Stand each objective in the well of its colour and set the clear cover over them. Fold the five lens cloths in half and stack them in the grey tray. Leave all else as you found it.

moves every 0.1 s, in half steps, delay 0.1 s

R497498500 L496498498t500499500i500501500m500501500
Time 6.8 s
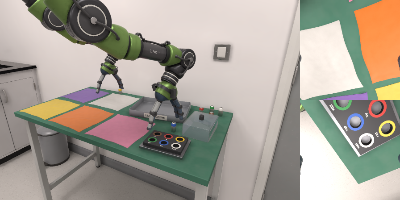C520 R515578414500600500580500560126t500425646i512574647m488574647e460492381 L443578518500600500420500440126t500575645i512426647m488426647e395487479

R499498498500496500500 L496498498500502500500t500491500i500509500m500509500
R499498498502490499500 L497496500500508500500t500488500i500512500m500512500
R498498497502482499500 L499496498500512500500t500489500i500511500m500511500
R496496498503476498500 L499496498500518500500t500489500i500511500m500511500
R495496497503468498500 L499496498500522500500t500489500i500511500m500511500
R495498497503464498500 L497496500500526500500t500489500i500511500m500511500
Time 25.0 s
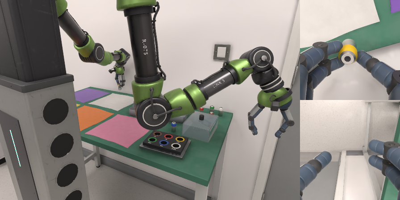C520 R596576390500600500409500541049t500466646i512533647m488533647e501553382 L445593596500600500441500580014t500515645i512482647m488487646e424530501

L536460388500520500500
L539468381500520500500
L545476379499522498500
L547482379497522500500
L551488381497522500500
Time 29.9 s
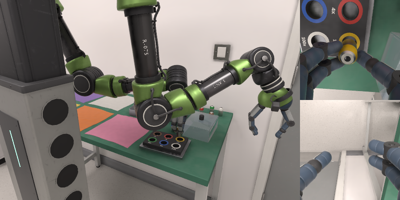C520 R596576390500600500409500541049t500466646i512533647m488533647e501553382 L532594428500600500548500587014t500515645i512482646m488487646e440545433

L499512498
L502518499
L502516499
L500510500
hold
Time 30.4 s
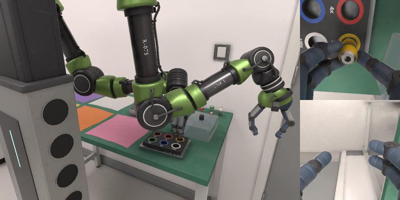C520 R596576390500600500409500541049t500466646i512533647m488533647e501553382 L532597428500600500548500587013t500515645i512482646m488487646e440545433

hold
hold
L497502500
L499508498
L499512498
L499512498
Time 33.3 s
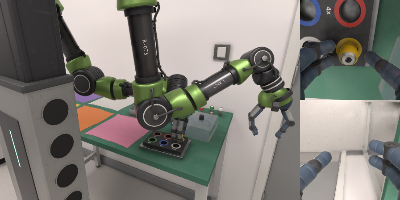C520 R596576390500600500409500541049t500466646i512532647m488532647e501553382 L533601428500600500548500587039t500529645i512473646m488472646e440545433

L489432506
L468434520
L443446537
L417466553501498502500
L403482564
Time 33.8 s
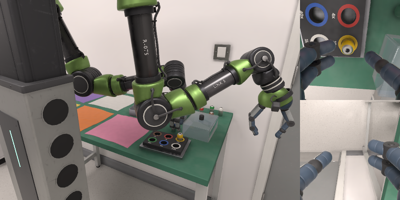C520 R596576390500600500409500541048t500467646i512532647m488532647e501553382 L527588431500600500548500587039t500529645i512473646m488472646e433548436

L395494567501496502500
R497498502 L393498568500496500500
R495500514500498500500 L395498567
R492500532500494500500 L395498567500496500500
R488502553500490500500 L395498567
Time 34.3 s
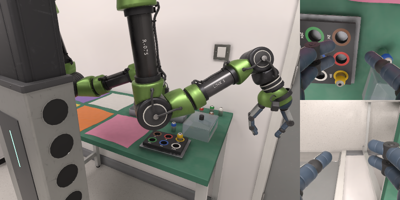C520 R596576391500600500409500541048t500467646i512532647m488532647e501553382 L506587446501600500546500589039t500529645i512473646m488472646e412553442

R485502568499488498500 L395498570
R483504585499484498500 L395498570501498502500
R480504597500482500500 L395498570501496502500
R478506608500480500500 L393498568
R478506614503480500500 L395498567
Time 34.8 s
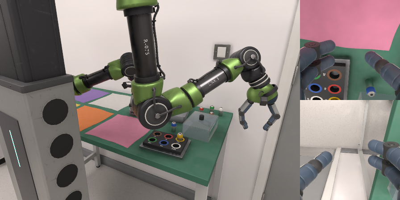C520 R593577407500600499405500531048t500467646i512532647m488532647e501553384 L484587460500600499544500590039t500529645i512473646m488472646e391552442

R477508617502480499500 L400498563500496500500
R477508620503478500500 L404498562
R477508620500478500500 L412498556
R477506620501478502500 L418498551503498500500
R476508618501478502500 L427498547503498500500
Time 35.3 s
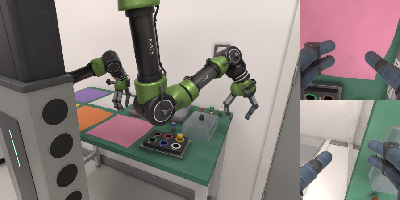C520 R589579432500600499401500516048t500467646i512532647m488532647e505552389 L464586474500600499543501590039t500529645i512473646m488472646e374549434

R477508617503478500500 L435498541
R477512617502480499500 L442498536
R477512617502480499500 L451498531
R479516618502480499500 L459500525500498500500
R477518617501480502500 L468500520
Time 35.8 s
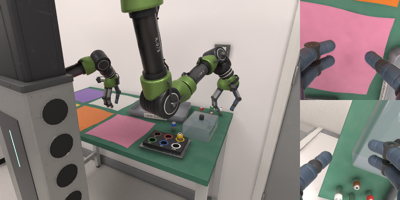C520 R584582457500600499400500501048t500467646i512532647m488532647e510550399 L451586482500600500542500591039t500529645i512473646m488472646e369545424

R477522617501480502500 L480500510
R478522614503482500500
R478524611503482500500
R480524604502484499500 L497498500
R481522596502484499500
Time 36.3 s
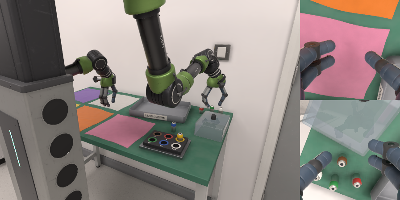C520 R580587482500600499401500487048t500467646i512532647m488532647e514546411 L448586484500600500541500591039t500529645i512473646m488472646e369545422

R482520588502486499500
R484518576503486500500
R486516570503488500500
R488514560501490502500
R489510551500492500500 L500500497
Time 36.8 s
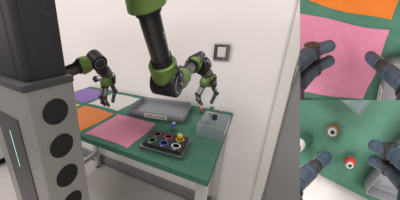C520 R576591499500600500403500477048t500467646i512532647m488532647e516541422 L448586484500600500541500591039t500529645i512473646m488472646e369545422

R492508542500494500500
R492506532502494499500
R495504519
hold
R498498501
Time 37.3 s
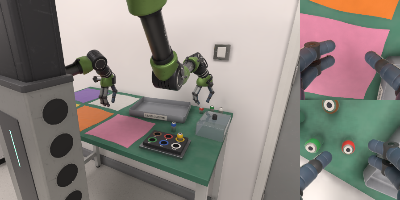C520 R575593507500600500404500473048t500467646i512532647m488532647e517538426 L448586484500600500541500591039t500529645i512473646m488472646e369545422

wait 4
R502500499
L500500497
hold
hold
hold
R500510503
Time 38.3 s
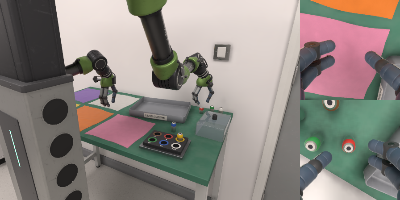C520 R575593508500600500404500473048t500467646i512532647m488532647e517538426 L448586484500600500541500591039t500529645i512473646m488472646e369545422

R502524509
R503536510
R504540512
R502542509
R500540503
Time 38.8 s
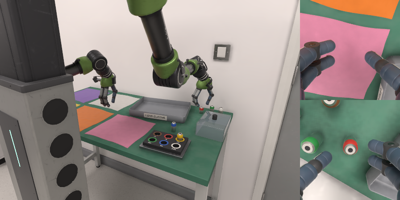C520 R576599510500600500404500473048t500467646i512532647m488532647e519536429 L448586484500600500541500591039t500529645i512473646m488472646e369545422

R500532500
R499524498
R499514498
hold
hold
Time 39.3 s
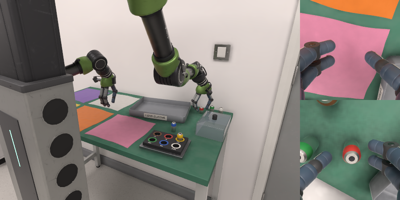C520 R576605510500600500404500473048t500467646i512532647m488532647e519535430 L448586484500600500541500591039t500529645i512473646m488472646e369545422

hold
Rt500505500i500495500m500495500
Ri500494500m500494500
Rt500505500i500494500m500494500
Rt500506500i500494500m500494500
Rt500506500i500494500m500494500
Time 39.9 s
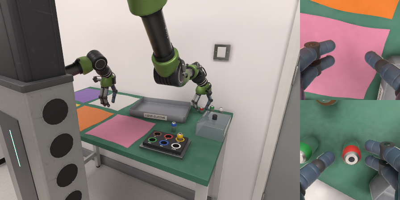C520 R576605510500600500404500473036t500472646i512526647m488526647e519535430 L448586484500600500541500591039t500529645i512473646m488472646e369545422

Rt500506500i500494500m500494500
Rt500506500i500494500m500494500
Rt500506500i500494500m500494500
Rt500506500i500494500m500494500
Rt500506500i500494500m500494500
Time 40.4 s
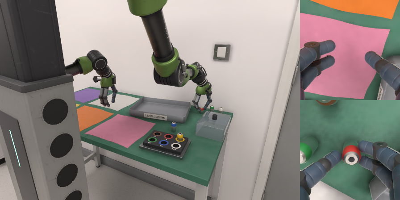C520 R576605510500600500404500473019t500482646i512518647m488517647e519535430 L448586484500600500541500591039t500529645i512473646m488472646e369545422

Rt500501499i500498499m500499499
Rt500506498i500494498m500496498
Rt500511495i500491496m500492496
Rt500514494i500489495m500490496
Ri500488496
Rt500510496i500490496m500492497
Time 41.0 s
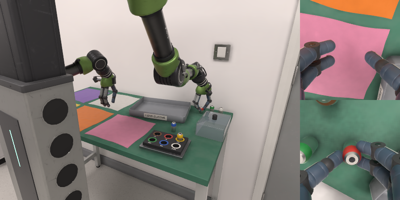C520 R576606510500600500404500473014t500484645i512517647m488515646e519535430 L448586484500600500541500591039t500529645i512473646m488472646e369545422

Rt500508497i500491497m500494498
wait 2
R499482498
R499464498
R499442498
R499426496
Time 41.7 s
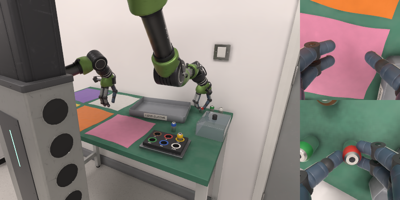C520 R576602510500600500404500473014t500484645i512517647m488515646e518536429 L448586484500600500541500591039t500529645i512473646m488472646e369545422

R488418481t500509497i500490497m500493498
R473420463t500511496i500489496m500492497
R454444435498498501500t500512496i500488496m500491497
R440468417
R431490402
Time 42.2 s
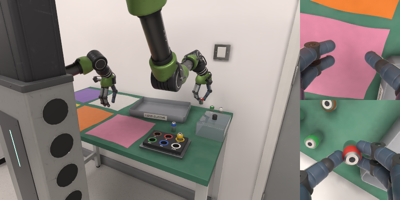C520 R571588503500600500404500472014t500484645i512516647m488515646e513542420 L448586484500600499541500591039t500529645i512473646m488472646e369545422

R425498398500498500500
R425500398500496500500
R425500398
R427500397
R427500397498498501500
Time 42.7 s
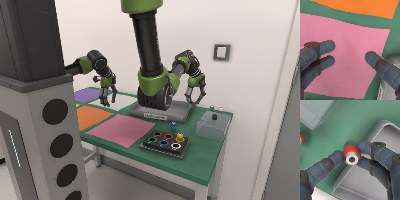C520 R556587483501600501404501470014t500484645i512516647m488515646e502551399 L448586484500600499541500591039t500529645i512473646m488472646e369545422

R427500397498498501500
R428498399498496501500
R427500400
R427500400
R431500402498498501500
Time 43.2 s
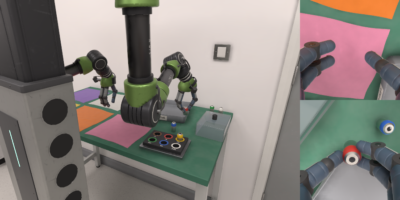C520 R541587462500600500405500469014t500484645i512516647m488515646e491553376 L448586484500600499541500591039t500529645i512473646m488472646e369545422

R434498407
R439500413500498500500
R444504422500498500500
R451512431
R459520441
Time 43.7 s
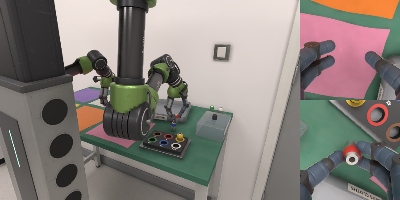C520 R528588443501600500406501467014t500484645i512516647m488515646e485549355 L448586484500600500541500591039t500529645i512473646m488472646e369545422

R467528452
R476532460
R482530471
R487526477
R492516486
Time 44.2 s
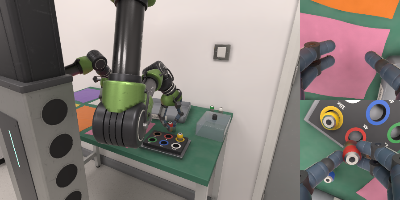C520 R522593434500600500406500467014t500484645i512516647m488515646e484545344 L448586484500600500541500591039t500529645i512473646m488472646e369545422

R497508492
R499502498
hold
hold
hold
hold
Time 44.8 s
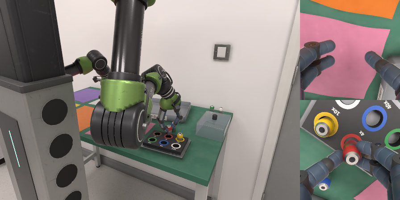C520 R521595433500600500406500467014t500484645i512516647m488515646e484545343 L448586484500600500541500591039t500529645i512473646m488472646e369545422

Ri500487495
hold
R498500501
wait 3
R500504500
R500510500
R500514500
R500514500
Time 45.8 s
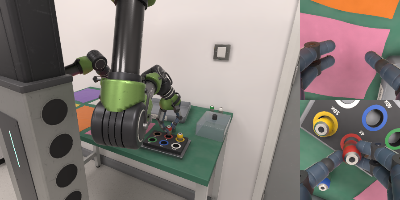C520 R521596433500600500406500467014t500484645i512516647m488515646e484545344 L448586484500600500541500591039t500529645i512473646m488472646e369545422

R499514498
R499512498
R499510498
R500510500
R500510500
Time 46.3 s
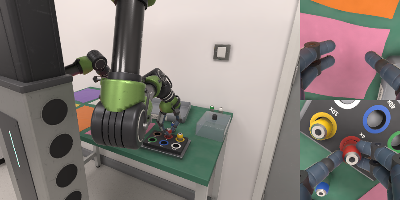C520 R521599433500600500406500467014t500484645i512516647m488515646e484545343 L448586484500600500541500591039t500529645i512473646m488472646e369545422

R500512500
R500512500
R500512500
hold
hold
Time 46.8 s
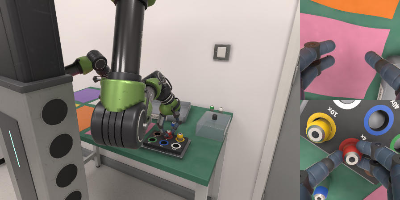C520 R521602433500600500406500467014t500484645i512516647m488515646e484545343 L448586484500600500541500591039t500529645i512473646m488472646e369545422

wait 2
Rt500506498i500493498m500496499
Rt500501500i500499500m500499500
Rt500499500i500501500m500501500
Rt500497500i500503500m500503500
Rt500496500i500504500m500504500
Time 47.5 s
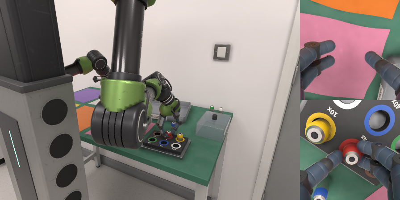C520 R521602433500600500406500467018t500482646i512518647m488517647e484545343 L448586484500600500541500591039t500529645i512473646m488472646e369545422

Rt500492500i500508500m500508500
Rt500491500i500508500m500509500
Ri500506499
Ri500502499
hold
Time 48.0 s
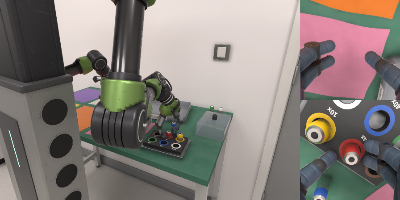C520 R521602433500600500406500467037t500472646i512527646m488527647e484545343 L448586484500600500541500591039t500529645i512473646m488472646e369545422

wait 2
R499484498
R500466500
R500444500
R504434505
R522434521500506500500
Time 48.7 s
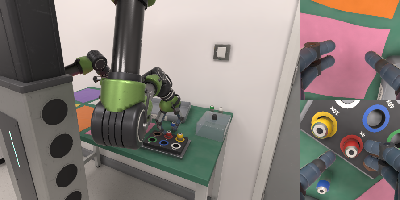C520 R521595433500600500406500467038t500472646i512527646m488527647e484545344 L448586484500600500541500591039t500529645i512473646m488472646e369545422

R543444542500514500500t500496500i500504500m500504500
R565464563500520500500
R579482578498524501500
R585494583498526501500
R589496585500528500500i500501500m500501500
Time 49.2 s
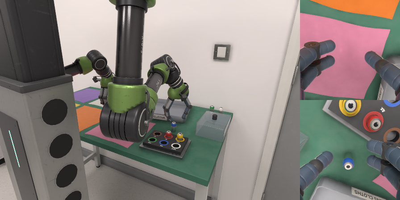C520 R534587446499600500402499480045t500468646i512530646m488530647e487551364 L448586484500600500541500591039t500529645i512473646m488472646e369545422

R588496583500528497500
R588496583500528497500
R587498585500528497500
R587498585500528500500
R587496585500528500500
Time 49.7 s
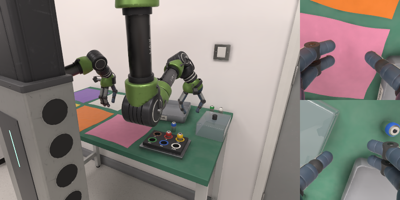C520 R552587464500600500400500500046t500468646i512531646m488531647e497553389 L448586484500600500541500591039t500529645i512473646m488472646e369545422

R587496582502528499500
R583498577502526499500
R580502572502524499500
R575504566502520499500
R570508560502518499500
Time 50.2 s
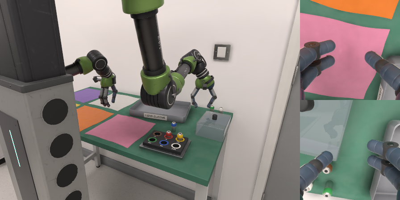C520 R570588480499600500402499519046t500468646i512531646m488531647e510547410 L448586484500600500541500591039t500529645i512473646m488472646e369545422

R562512550502516499500
R555514544502512499500
R547516537499510498500
R541514529
R534512524502506499500
